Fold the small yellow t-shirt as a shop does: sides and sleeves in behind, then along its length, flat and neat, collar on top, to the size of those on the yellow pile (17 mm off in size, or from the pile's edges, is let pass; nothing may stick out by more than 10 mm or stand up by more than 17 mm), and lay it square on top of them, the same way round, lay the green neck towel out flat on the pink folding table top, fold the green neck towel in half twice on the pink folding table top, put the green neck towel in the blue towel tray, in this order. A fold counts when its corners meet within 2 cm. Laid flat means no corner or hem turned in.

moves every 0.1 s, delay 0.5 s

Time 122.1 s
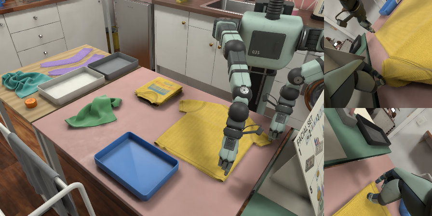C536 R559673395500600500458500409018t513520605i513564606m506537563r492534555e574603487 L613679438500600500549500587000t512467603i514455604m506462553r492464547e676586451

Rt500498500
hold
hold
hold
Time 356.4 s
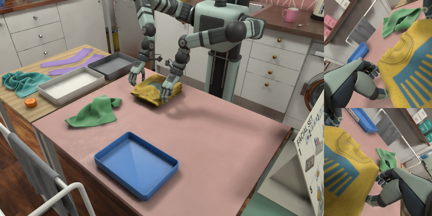C536 R470669537503600498432500426037t513516604i518564605m503567605r489565602e474576608 L508670503497600502560500580048t513491605i518430605m503431605r490430602e579589505

R498496503 L504496498
R498497503 L504497498
hold
L502499500
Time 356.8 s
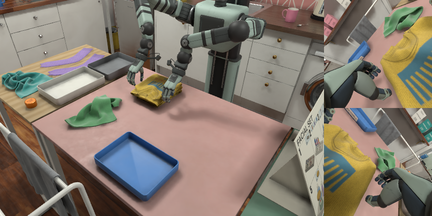C536 R468668539503600498432500426045t512511604i518568605m503569605r489569602e473575610 L510669502497600502560500580048t513491605i518430606m503431605r490430602e581588504

hold
hold
R501490502500499500500 L503490501500501500500
R501481503499497500500 L505480501500503500500
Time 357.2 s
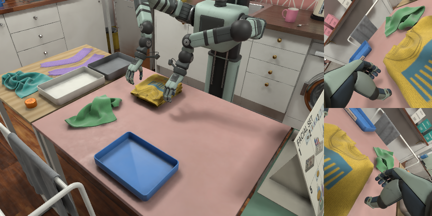C536 R467667540503600498432500426048t512509604i518570605m503569605r489570602e473575612 L511667500497600502560500580048t513491605i518430606m503431605r490430602e583587503

R502475504499495500500 L506474502500504500500
R503472504500494500500i500499500 L506471504500506500500
R503469503500492501500 L504468505499508501500e514486499
R504467502500490502500t500501500r500499500 L503467506498509501500t500499500i500501500m500501500r500501500e514486499
R504468502499490502500m500499500 L502468507498510500500t500497500e512485501
R504470502499489503500t500502500i500499500m500498500r500498500 L501469508497511500500t500491499i500504499m500503499r500502500e511486502
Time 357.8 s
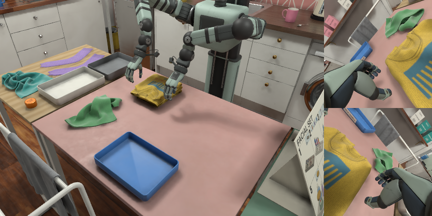C536 R467662540503600497435500424048t512509604i518570605m503569605r489570602e473571617 L512662501498600502562500578048t513491605i518430606m503431605r490430602e586583503

R505473501499489503500t500505500i500497500 L500473509497511501500t500499500i500500499m500501500r500501500
R505477500499491502500t500501500i500499500 L500478508498510501500i500501500
R503487500499495501500 L501488504
L501496501499502500500
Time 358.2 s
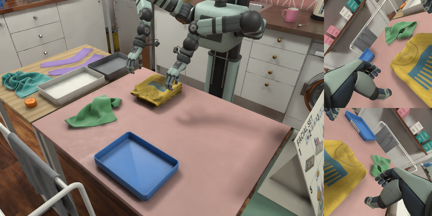C536 R468648542501600497445498416047t512509604i518569605m503569605r489570602e475565626 L513648503497600500571502570047t513491605i517431606m503431605r490430602e592576503

hold
R501499500500500500500
B501500500
B506498500
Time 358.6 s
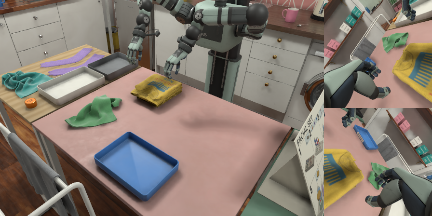C536 R469638542498600496457495410043t512512604i518567605m503568605r489568602e476563630 L513638506496600497581505559043t513487604i517432605m503432605r490432602e596572503

B516496500
R499501499 B528494499
B537492499
B544490499
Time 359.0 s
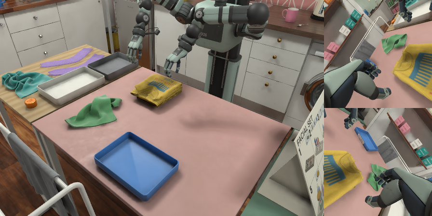C536 R469637542498600495458495409044t512511604i518568605m503568605r489568602e476563631 L513637506496600497582505558044t513489605i517433605m503432605r490432602e596571503

B547489499
B546489499
B541490499
B534492499
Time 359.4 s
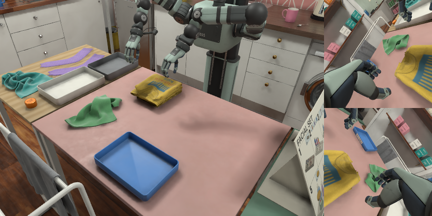C536 R465636538497600495458494409044t512511604i518568605m503568605r489568602e471563627 L508637503495600496582506557044t513489605i517433605m503432605r490432602e590572499

B526494499
B514497500
hold
hold
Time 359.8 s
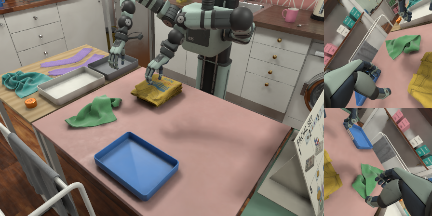C536 R447638525498600495458495409044t512511604i518568605m503568605r489568602e455563615 L490638489496600497582505557044t513489605i517433605m503432605r490432602e574571487

hold
hold
hold
hold
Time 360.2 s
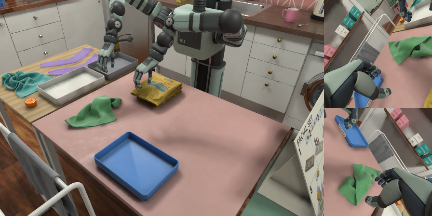C536 R437638518498600495458495410044t512511604i518568605m503568605r489568602e446563608 L480638482496600497582505557044t513489605i517433605m503432605r490432602e564571480

hold
hold
hold
hold
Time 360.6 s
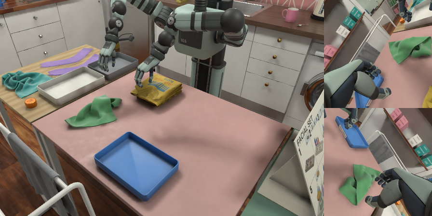C536 R439637519498600495458494410044t512511604i518568605m503568605r489568602e446563608 L482637483496600496582506557044t513489605i517433605m503432605r490432602e565571480

R501502500 L501502500
R501508500e500508498 L501508500e499509500
R501515500e500517498 L501516500e499518500
R501521500e499522498 L501521501e499523500
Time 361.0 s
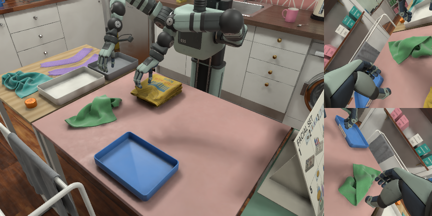C536 R438637519498600495458495410044t512511604i518568605m503568605r489568602e446563608 L481637483496600497582505557044t513489605i517433605m503432605r490432602e564571480

R501524501e499523498 L501523501e499523499
R501524501e499523498 L501524501e499523499
R501518500e500520499 L501519500e500521500
R502510500e501516500 L502511500e501516501
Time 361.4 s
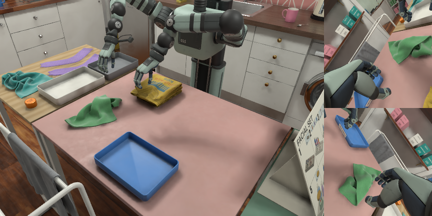C536 R438639519498600495458495410044t512511604i518568605m503568605r489568602e446564608 L481639483496600497582505557044t513489605i517433605m503432605r490432602e564573479

R502502501
hold
L501499501
hold
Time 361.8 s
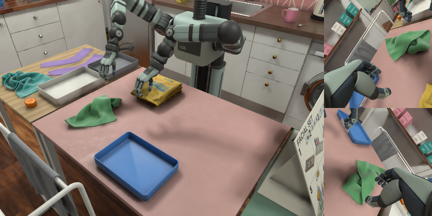C536 R438651519498600495458495410044t512511604i518568605m503568605r489568602e445576608 L481651483496600497582505557044t513489605i517433605m503432605r490432602e564585479

hold
B503501500
B511504501
R501500499 B520506501
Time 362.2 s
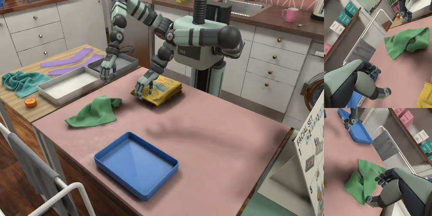C536 R438652519498600495458495410044t512511604i518568605m503568605r489568602e446578608 L481652483496600497582505557044t513489605i517433605m503432605r490432602e565586480

B523507501
B517506501
hold
hold
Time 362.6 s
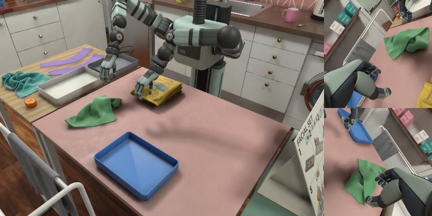C536 R438652519498600495458495410044t512511604i518568605m503568605r489568602e445578608 L481652483496600496582505557044t513489605i517433605m503432605r490432602e564586479

hold
hold
hold
hold
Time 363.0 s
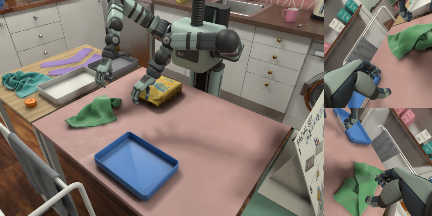C536 R434653508498600496458495409044t512511604i518568605m503568605r489568602e442578599 L478653473496600497582505558044t513489605i517433605m503432605r490432602e561587471

hold
hold
hold
hold
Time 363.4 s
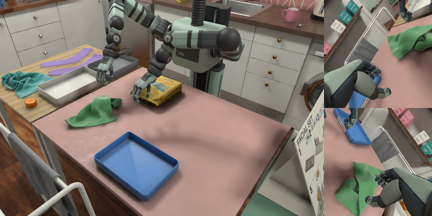C536 R435652510498600495458494409044t512511604i518568605m503568605r489568602e442578599 L479652475496600496582506557044t513489605i517433605m503432605r490432602e562586471

R494500495 L494502500500497500500t500499500m500501500r500501500
R487500489499499500500t500501500r500499500 L486505501500494500500i500501500m500502500r500502500
R483500486499498501500i500499500m500499500 L482506503500492500500t500496500i500502500m500501500
R482500485499498501500 L481506503500491500500t500490499i500506499m500503499r500502500
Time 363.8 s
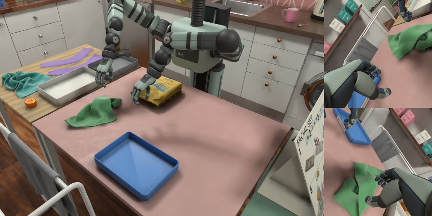C536 R435652510498600495458495409044t512511604i518568605m503568605r489568602e442578599 L478652474496600497582505557044t513489605i517433605m503432605r490432602e562586471

R481500483499498501500t501504500i500497500m500498500r500499500 L480507503500490500500t500499500i500501500m500501500
R480500482499498500500t500501500i500499500m500499500 L479508503500490500500t500494499i500504500m500503500r500502500
R480500480498498500500 L479508503501490500500t500503500i500499500
R479501478498498501500r500499500 L479509502501489500500t500501500i500501500m500501500r500502500
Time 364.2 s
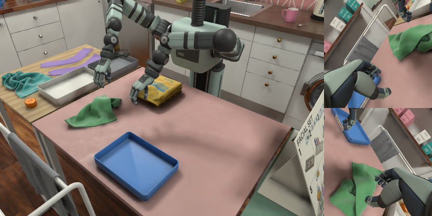C536 R431652507498600494459494409044t512511604i518568605m503568605r490568602e442579596 L474654474496600496578505562043t513488605i517433605m503433605r490433602e554587474

R480501478499497501500 L481509502500489500500m500501500
R480502477499497501500 L482509502500489500500t500500501i500501500m500501500r500502500
R480502476498498501500 L483509502500490500500t500496500i500502500
R481503476498498501500 L485510501500490500500t500499500i500501500m500501500r500502500
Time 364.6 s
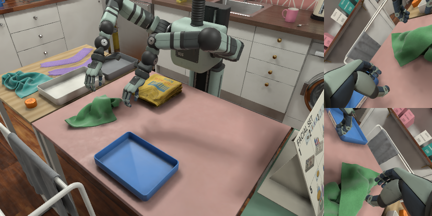C536 R423652500497600493462493408040t513514604i518566605m503566605r490567602e441581592 L466657475497600496569505572035t513484604i517436605m503435605r490434602e545588480

R483505476498497501500 L487510501501491500500t500496499i500502500m500501500
R484508476498497501500 L488509501501491500500t500501500i500501500m500502500
R486510477499497501500 L490509500501492500500
R488511479499498501500 L488506502500493501500t500501500r500501500e484521521
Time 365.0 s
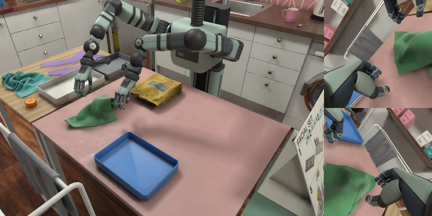C536 R412654488497600491466491406041t512513604i518566605m503566605r490566602e441586579 L455662476498600497555503584035t513484605i517437605m503437605r490437602e530594491

R490511481499498501500 L482499505499496504500e484530518
R491511482499498500500 L491502503500495502500e487535512
R493509485499498500500 L501509499501495499500e493531506
R496507488 L501508499501497499500e497526500
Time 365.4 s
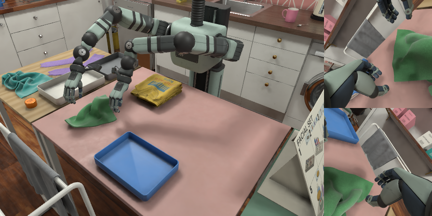C536 R404657477497599489470488405041t512513604i518566605m503566605r490566602e442594568 L449666476499600498542502591030t513482604i517439605m503438605r490438602e522600500

R497506491499499501500 L504505497501496498500e500521497
R499503495 L507503496501496498500e500512497
Le499503499
hold
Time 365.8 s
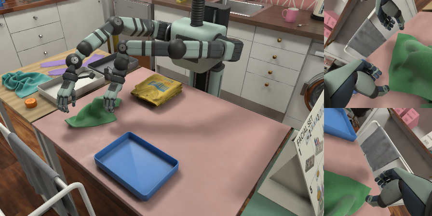C536 R399662469497599488474487404041t512513604i518566605m503566605r490566602e445605557 L443668477497600499535502594030t513482604i517439605m503439605r490439602e516613505

hold
hold
hold
R503499502 L503499500
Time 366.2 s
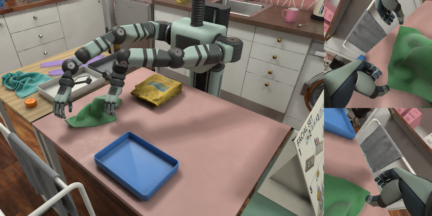C536 R397664465497599487475486404041t512513604i518566605m503566605r490566602e447611552 L444671476501600501530499595030t513482604i517439605m503439605r490439602e517618504

R504499502
L503499500
hold
hold
hold
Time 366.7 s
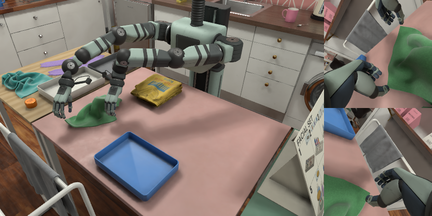C536 R397664465497599487475486404041t512513604i518566605m503566605r490566602e447610553 L444671476500600500530500595030t513482604i517439605m503439605r490439602e517618504

R503501502500499500500 L502500501t500502500i500498500m500498500r500497500
R502503501 L502501501
R502505501500498500500 L501503502t500505500i500495500m500495500r500495500
R502506500 L501503502t500502500i500498500m500498500r500499500
R502506501500498500500 L502504502t500505500i500496500m500496500r500496500
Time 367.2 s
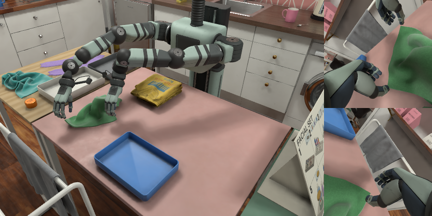C536 R398664465497599487475486404041t512513604i518566605m503566605r490566602e447610553 L444671476500600500530500595030t513482604i517439605m503439605r490439602e517618504

R503507501500498500500 L502504501t500502500i500499500m500499500r500499500
R503507501 L501504501t500505500i500496500m500496500r500495500
R503508501500499500500 L501505501t500505500i500495500m500495500r500495500
R502507501 L502505501i500495500m500495500
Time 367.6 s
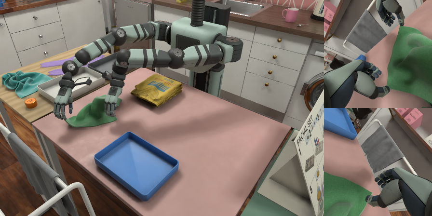C536 R397667465497599487477486404041t512513604i518566605m503566605r490566602e447613552 L444672477500600500530500595038t513486604i517435605m503435605r490435602e516619504

R502507501 L502505501
R503508502 L502505501
R503508502 L502505501
R503507502 L502505501
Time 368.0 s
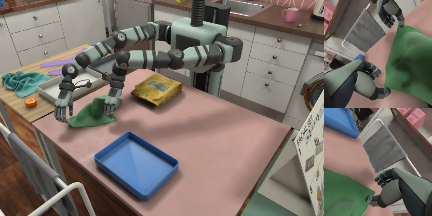C536 R397670465498599487479487403041t512513604i518566605m503566605r490566602e448617551 L444674477500600500530500595045t513490604i517432605m503432605r490431602e516620505

R503506502 L502505501
R503506503 L503505500
R503506503 L503505500
R503504502 L502504501
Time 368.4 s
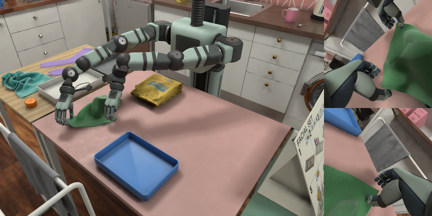C536 R397674464498599487480487403041t512513604i518566605m503566605r490566602e449620550 L443676477500600500530500595051t512492604i517429605m503429605r490429602e516621505

R504504502 L502503501
hold
hold
hold
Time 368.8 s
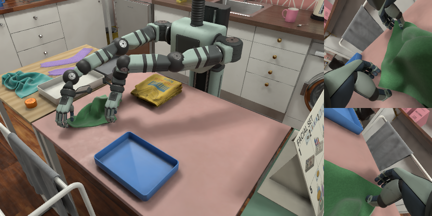C536 R397677464498599487480487403041t512513604i518566605m503566605r490566602e449623549 L443679477500600500530500595051t512492604i517429605m503429605r490429602e516623504

hold
hold
R503501503t501501500i500499500r500498500 L502500501t500499500i500502500m500501500r500501500
Rt501506500i500497500m500498500r500494500 L502501501t500497500m500502500
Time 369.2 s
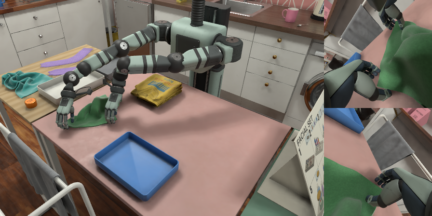C536 R397679464498599487480487403040t512513604i518566605m503566605r490566602e450625548 L443680477500600500530500595051t512492604i517429605m503429605r490429602e517624504

R503501503t500501500i500499500r500498500 Lt500496500m500501500r500505500
R503502503t500501500i500499500m500499500r500498500 Lt501491500i500504500m500502500r500506500
Rt500506499i500496499m500498499r500496500 L502500500t501486499i500507500m500504500
Rt500501500i500499500m500499500r500499500 Lt501485498i500509499m500505499r500504500
Rt500505500i500497500m500498500r500497500 Lt500490498m500505499r500504500
Rt500499501i500500501m500499501r500502500 Lt500496500r500504500
Rt500500501r500499500 Lt500502500i500501500r500502500
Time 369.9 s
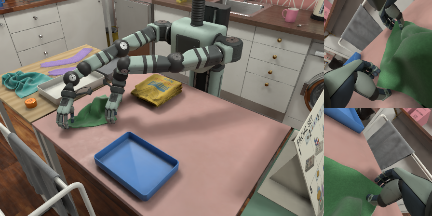C536 R397679465498599487480487403036t513516604i518564605m503565605r490563602e450625549 L443681477500600500530500595047t513490604i517430605m503430605r490431602e517624504

Rt500498500m500499500r500502500 Lt499508502i500498501m500500501r500498500
R503501502 Lt499511501i500496501m500499501r500496500
Rt500497501i500499500 Li500496501
Rt500497501 Li500496500m500499500
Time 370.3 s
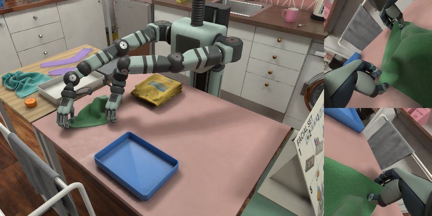C536 R397679465498599487480487403032t513518604i518562605m503563605r490561602e449625549 L443681477500600500530500595027t514476603i517438604m503435605r490436602e517624504

Rt500496501 Li500496500
hold
Rt500499500i500499500m500498500r500498500 Lt500499500i500501500m500502500r500502500
Lt501496500m500501500r500504500
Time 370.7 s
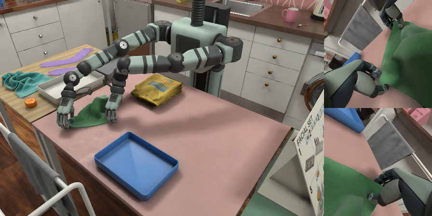C536 R397679465498599487479487403030t513519604i518562606m503562605r490562603e449625549 L443681477500600500530500595034t513483604i517437605m503435605r490436602e517624504

R503501503 Lt501490499i500505500m500502500r500505500
Lt501485497i500508499m500503499
R503501502 Li500508499m500504499r500503500
Rt499498501 Lt500494499r500503500
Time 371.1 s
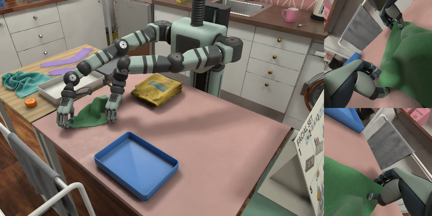C536 R397679465498599487479487403030t513519604i518561606m503562605r490562603e449624549 L443681477500600500530500595039t512486604i517434605m503435605r490435602e517624504

Rt500499501i500498500r500498500 Li500503500m500503500r500504500
Rt500505499i500495499m500498499r500494500 Lt500502501i500501500
Rt500501500i500498500m500499500r500498500 Lt500497500i500503500m500503500r500503500
Rt500502500i500499500r500498500 Li500503500m500503500r500503500
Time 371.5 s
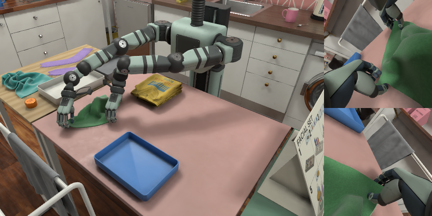C536 R397679465498599487479487403028t513520604i518560606m503560605r490560602e449624550 L443681477500600500530500595021t513473602i517441604m503438604r490440602e517624504

Rt500506499i500497499m500499500r500497500 Lt500499500i500502500m500502500
R504501502t500511497i500493498m500497499 Lt500502501r500503500
Rt501513496i500492498m500496499r500496500
Lt500503501i500499500
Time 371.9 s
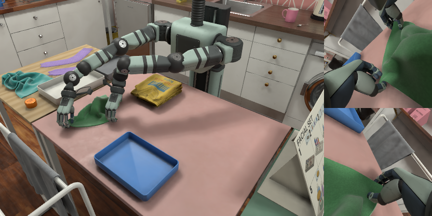C536 R397679465498599487479487403023t513522604i518557605m503559605r490556603e449624550 L443681477500600500530500595018t513472602i517443604m503441604r490444602e517624504

Rt500504500m500498500 Lt500503501i500499501m500500501
Rt500503500i500498500m500498500r500498500
Rm500498500 Lt500503501i500499501r500498500
R502498503t500504499i499497500m500497500r500497500 L503500500i500501500m500502500r500497500
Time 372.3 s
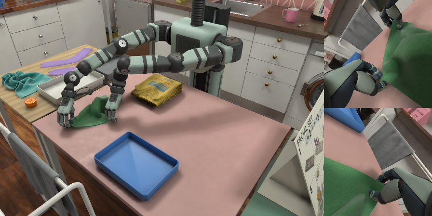C536 R397679465498599487479487403014t513529603i518553604m503557605r490554603e448623550 L443681477500600500530500595015t513472603i517445604m503443604r490446602e517624504

Ri499496500m500497500 Lt500497500r500501500
Rt500503500r500498500 Lt500490498i500505499m500503499r500503500
Rt500501500i500498499r500498500 Lt501487496i500506498m500503499
Rt501503500i500497499m500498500r500497500 Lt501488496i500507498m500504499r500503500
